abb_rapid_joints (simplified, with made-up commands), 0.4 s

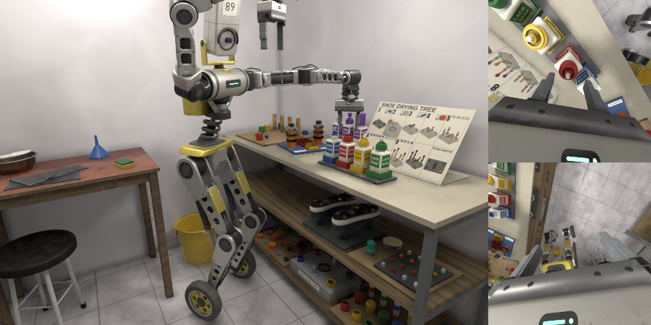R joints 158 28 -134 75 -37 105 -150, 407 -225 1291, 0 0 -100, 0 -100 0, 110. L joints 93 26 -94 63 -87 89 -51, 567 177 962, 0 0 -100, -100 -4 0, 56. Torso joints 410. Base. Camera 851 -1173 1231, -49 82 -30, 86 50 -4
T_ROB_R: MoveAbsJ [158.0,28.4,-134.4,74.7,-36.7,105.4,-150.1], v10, fine, tool0;
T_ROB_R: g_MoveTo 110.0;
T_ROB_L: MoveAbsJ [92.6,26.1,-93.5,63.4,-86.7,89.1,-50.7], v10, fine, tool0;
T_ROB_L: g_MoveTo 55.9;
Set_torso [410.0];
Set_base [0.0,0.0,0.0];

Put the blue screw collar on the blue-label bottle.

T_ROB_L: MoveAbsJ [95.5,43.0,-92.8,81.3,-86.2,91.7,-42.8], v300, fine, tool0;
